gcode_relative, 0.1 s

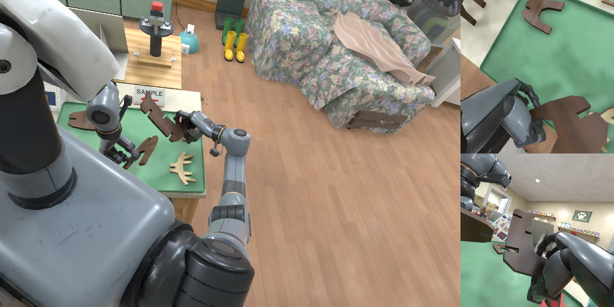R 568 128 105, -18 64 -75, 27 76 59, 20, tips 16 20 108, 26 73 108, 6 40 68, -13 38 63. L 363 164 100, 20 -68 -70, 24 -66 71, 7, tips 16 -26 108, 25 -61 110, 6 -40 68, -13 -38 63. Base. Camera -33 -210 872, 63 14 -77, 48 -84 24

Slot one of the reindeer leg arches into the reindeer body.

T1 G91 G1 X0.2 Y0.0 Z0.4 A0.0 B0.0 C0.0 S5.6
T2 G91 G1 X8.9 Y-9.9 Z-2.0 A0.0 B0.0 C0.0 S0.0
